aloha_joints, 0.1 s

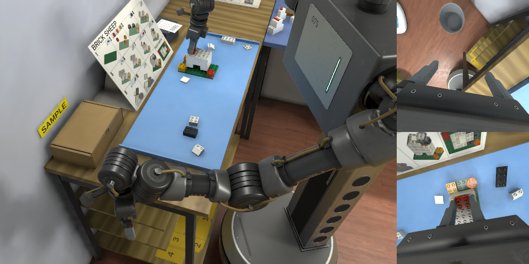R joints 96 89 -118 114 -63 -16 -40, 342 -569 110, 15 -7 -99, -48 -88 -1, 31. L joints 42 -9 0 69 -17 -113 21, 638 163 112, 0 0 -100, 0 -100 0, 110. Torso joints 804. Base. Camera 561 614 927, -14 -65 -75, -98 18 3
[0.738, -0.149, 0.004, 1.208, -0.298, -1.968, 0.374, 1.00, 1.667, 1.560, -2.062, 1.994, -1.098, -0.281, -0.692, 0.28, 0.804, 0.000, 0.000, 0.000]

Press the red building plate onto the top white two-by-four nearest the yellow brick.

[0.745, -0.150, -0.002, 1.194, -0.296, -1.962, 0.379, 1.00, 1.635, 1.545, -2.084, 1.961, -1.036, -0.277, -0.718, 0.00, 0.803, 0.000, 0.000, 0.000]
